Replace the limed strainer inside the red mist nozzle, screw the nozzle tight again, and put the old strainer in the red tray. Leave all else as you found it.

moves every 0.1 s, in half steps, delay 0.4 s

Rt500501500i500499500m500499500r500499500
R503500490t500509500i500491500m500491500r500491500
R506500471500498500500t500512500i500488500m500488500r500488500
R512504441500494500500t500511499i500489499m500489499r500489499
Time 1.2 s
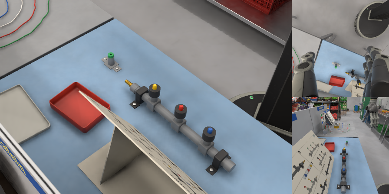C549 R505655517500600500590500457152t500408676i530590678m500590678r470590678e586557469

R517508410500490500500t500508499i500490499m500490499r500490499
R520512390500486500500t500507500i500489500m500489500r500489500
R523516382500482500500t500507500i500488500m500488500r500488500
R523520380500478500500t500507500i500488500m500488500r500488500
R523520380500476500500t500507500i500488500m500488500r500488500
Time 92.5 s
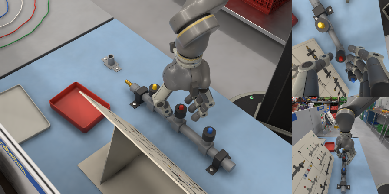C549 R526691405500600500597500524042t500466676i530531678m500532678r470531678e580565466

Rt500504499i500498500m500497499r500498500
Rt500503500i500498500m500499500r500498500
Rt500502500i500499500m500497499r500499500
Rt500508498i500495499m500493499r500495499
Rt500513496i500492498m500490498r500492498
Rt500515495i500492498m500489497r500492498
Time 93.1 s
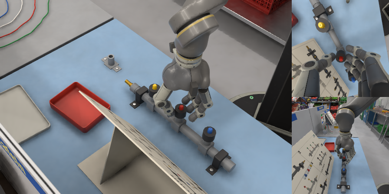C549 R526690405500600500597500524031t500473676i530525678m500527679r470525678e580565466

R500500500500508500500t500514495m500489497
R500500500500546500500i500496499m500487496r500496499
R502500502500586500500t500513495i500497499m500486496r500497499
R502500502500602500500
R504500502500604500500
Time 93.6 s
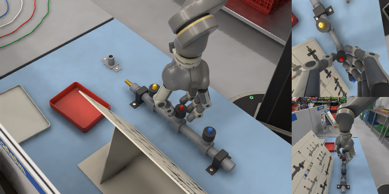C549 R526691405500600500597500523027t500477675i530518676m500527679r470518676e580565466

R504500502500604500500
R504500500500604500500
R504500500502604500500
R504500500502604500500
R504500498500604500500
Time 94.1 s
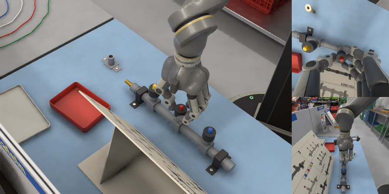C549 R526691406500600500582500442026t500478675i530515675m500527679r470515675e584563461

R504500498500604502500
R502500498500604502500
R502500496500604500500
R502500496500604500500
R502500496502604500500
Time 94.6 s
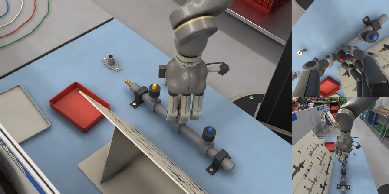C549 R527691407500600500493500400026t500478675i530515675m500527679r470515675e589561454

R500500496502606500500
R500500496500606500500
R498498496500604500500
R498500496500604500500
R498500498500604500500
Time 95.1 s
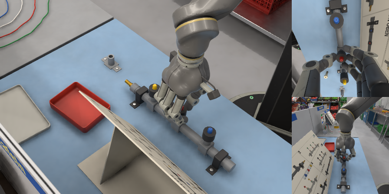C549 R527691406500600500411500454026t500478675i530515675m500527679r470515675e595561445

R498498498500604500500
R496500498500604500500
R496500498500604500500
R498500500500604500500
R498500500500604500500
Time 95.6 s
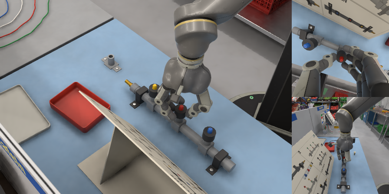C549 R527691405500600500414500551026t500478675i530515675m500528679r470515675e602564436

R498500502500604500500
R498498502502604500500
R498500502502604500500
R498500502500604500500
R500498504500604502500
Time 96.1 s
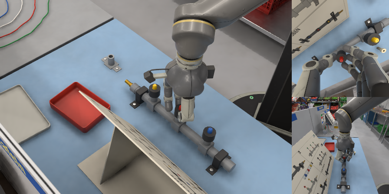C549 R527691405500600500498500600026t500478675i530515675m500528679r470515675e608569426

R500500504500604502500
R500500504500604500500
R502500504500600500500
R502500502500576500500
R502498502500552500500t500512496m500484496
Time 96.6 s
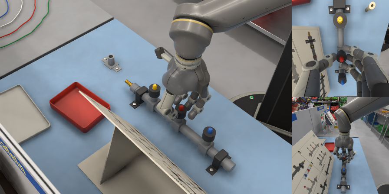C549 R526691405500600500584500554026t500478675i530515675m500528679r470515675e614578417

R502500502500540500500
R500500500500482500500
hold
hold
hold
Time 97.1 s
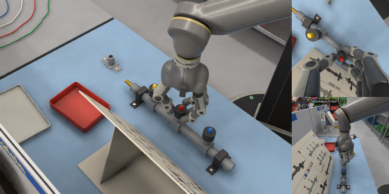C549 R526691405500600500599500483027t500477675i530515675m500528679r470515675e618586411

hold
R502498506500514502500
R505498508500528502500
R505498508500532502500e515522485
R503498508500532500500e517534481
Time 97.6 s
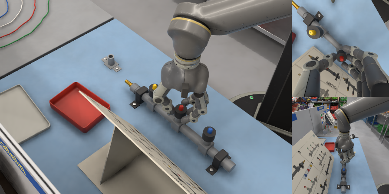C549 R526691405500600500600500494027t500478675i530515675m500528679r470515675e617586412

R502498506502520500500e509524487
hold
hold
Rt500509497m500488496e504504498
R502498504t500503499m500496499e506512494
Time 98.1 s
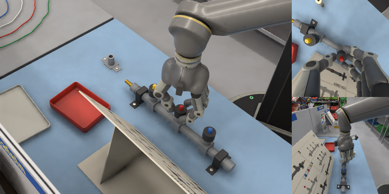C549 R526691406500600500595500469027t500477676i530515675m500528679r470515675e620590409

R502496504t500499500i500501500m500501500r500501500e508514493
R502494502500500500500t500498500i500502500m500502500r500502500e506514494
R502484502t500497500i500504500m500503500r500504500
R502476500t500496499i500505500m500504499r500505500
R500466500t500490500i500513502m500507499r500513502
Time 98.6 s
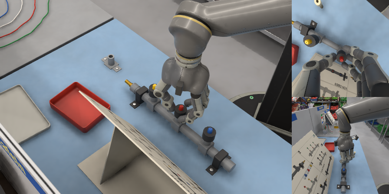C549 R526691406499600501595501469028t500477676i530515675m500528679r470515675e621592408

R500460502500496500500i500513502m500503499r500513502e508492499
R499464510502480498500i500511502r500511502e502498500
R498478522506460496500i500507501r500506501e491486509
R491490543510434497500m500499500r500503501e485468517
R489500563514412497500e484458523
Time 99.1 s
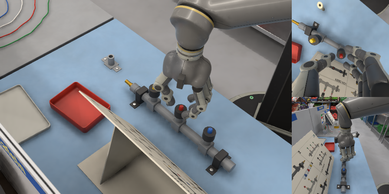C549 R526684406499600500595501469040t500470676i530523676m500534679r470524676e622591407

R491508573516406499500r500501500e488452525
R492516575514404501500r500501500
R492520577514404505500
R492524579515406507500
R494526575511408509500
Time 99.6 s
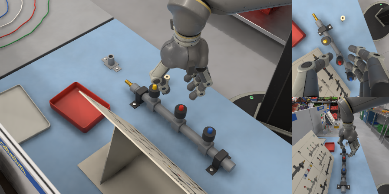C549 R524680418499600509596499527045t500465676i530532678m500534678r470532678e620585410

R495528571509412511500
R496524558507420512500
R497522544505428512500
R499520536503434512500
R500518526501444510500
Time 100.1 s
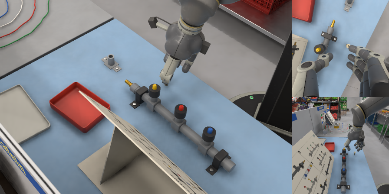C549 R521687439482598512537495593045t500465676i530533678m500534678r470533678e619571418

R499514516500456506500
R501506508500476504500
hold
R502500500498500500500
hold
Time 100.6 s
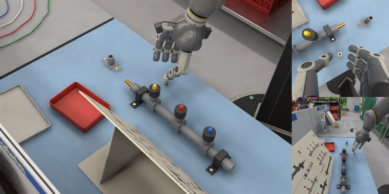C549 R520693449469595500475492597045t500465676i530533678m500534678r470533678e609554439

hold
R502524498t500504500i500497500m500495500r500496500
R502546498500500498500t500512500i500489500m500487500r500488500
R500548500
R500536500t500512500i500489500m500487499r500488500
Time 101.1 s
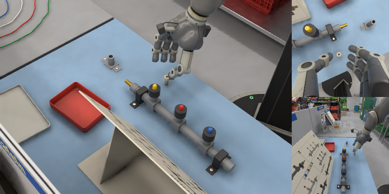C549 R520693450468595497468492595045t500465676i530533678m500534678r470533678e605551446

R502520500t500510500i500489500m500494499r500495500
R502512500t500505500i500496500m500494500r500495500
Rt500501500i500496500m500500501r500495500
Rt500501499i500501500m500499500r500499500
Rt500504498i500499499m500497498r500499499
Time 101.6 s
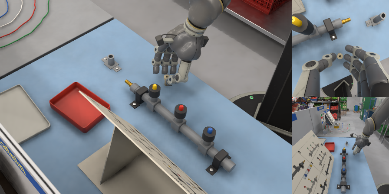C549 R521704449469595497468493595019t500477676i530521678m500520678r470520678e599556447

R500500500
Ri500499500m500497499
Rt500502499
Rt500502500
hold
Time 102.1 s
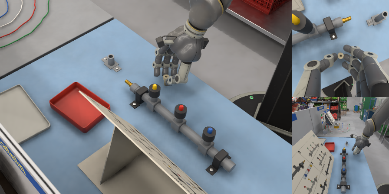C549 R521705449469595497468493595014t500481675i530517677m500519678r470516678e597557448

hold
hold
R500492500
R498480498
R488454495
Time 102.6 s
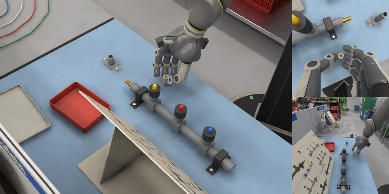C549 R521705449469595497468493595014t500481676i530516678m500519678r470516677e597557448

R471432488
R440432476t500503499m500496499
R413448464i500499500r500499500
R397468458
R392484456t500502500r500500501
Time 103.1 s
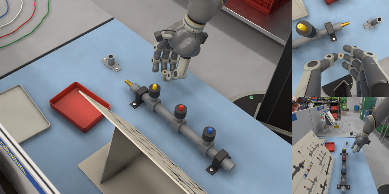C549 R519697449468595497468493595014t500481676i530516678m500519678r470516677e601555446

R393496458
R393504458t500503499
R399510459t500504498m500495498r500499499
R407512463t500505498
R415514466i500499499r500498499
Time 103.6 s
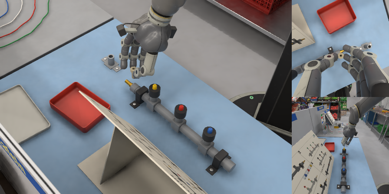C549 R493687438469595497469492595014t500481676i530515678m500519678r470516678e599565437

R424516470t500505498m500494498
R430518473
R444516480i500499500
R461516485
R477508492
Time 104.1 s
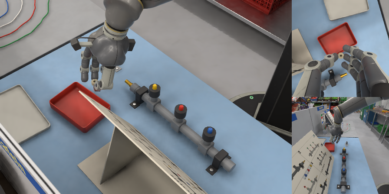C549 R467690427470595498469492595013t500482675i530515677m500519678r470515677e583589437

hold
Rt500502499i500501500r500501500
R500500500t500501500i500502501m500495499
hold
R500514500
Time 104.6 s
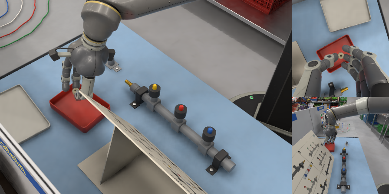C549 R456693423469595497468492595013t500482675i530514677m500519678r470514677e572607445

R500528500
R500536500
R500536500
R500530500
R500520500
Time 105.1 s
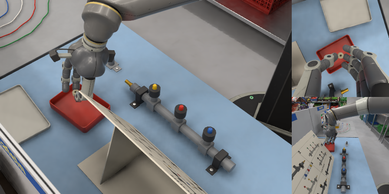C549 R456695423469595497468493595013t500481676i530515678m500518678r470515677e572608445

R500512500
R500508500
hold
hold
Rm500497498
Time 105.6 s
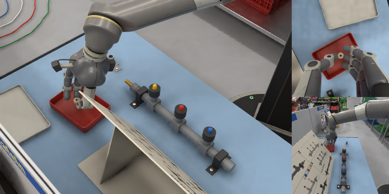C549 R456703423469595497468493595013t500481676i530515678m500518678r470515677e571613446

R500500500t500501500m500499500
Rt500499500m500501500
R500496500t500498500i500502500m500502500r500502500
R500482500t500496500i500504500m500503500r500504500
R502462500t500495500i500505500m500504500r500505500
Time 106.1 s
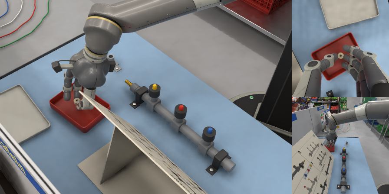C549 R456704423469595497468493595014t500481676i530515678m500518678r470515677e571613446

R504436502t500490500i500511500m500510500r500511501
R506416502t500489500i500512500m500509500r500512501
R512410505
R521412506
R527422508
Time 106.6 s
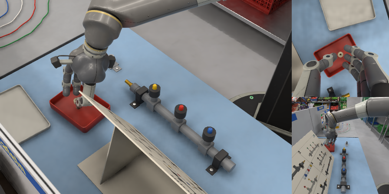C549 R456698423468595497468493595022t500477676i530519678m500522678r470519677e572610445

R529432510r500501500
R525452510
R519472507
R508490503
hold
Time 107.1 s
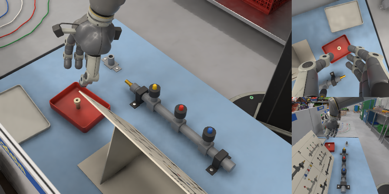C549 R461675424468595496468493595039t500467676i530530678m500530678r470530678e578592442

hold
hold
hold
hold
hold
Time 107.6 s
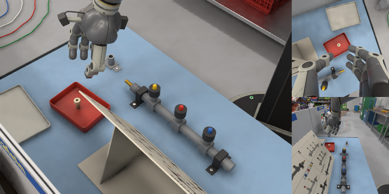C549 R465669426468595497468493595040t500467676i530530678m500530678r470530678e583584441

hold
hold
hold
hold
hold
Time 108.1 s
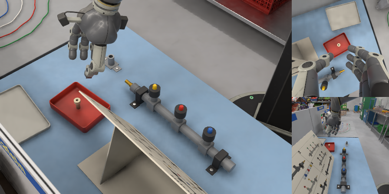C549 R465669426469595497468493595040t500467676i530530678m500530678r470530678e582584441

hold
hold
hold
hold
hold
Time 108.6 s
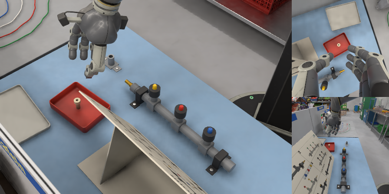C549 R465669426469595497468493595040t500467676i530530678m500530678r470530678e582584441

done
